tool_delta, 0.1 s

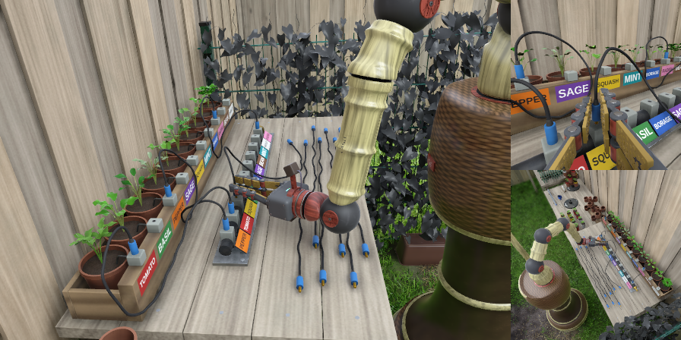R -77 491 881, -78 6 62, 62 -2 78, 12. Base. Camera 579, -3 45 89, 100 7 0

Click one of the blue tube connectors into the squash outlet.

R494502500500499500488 B500500500
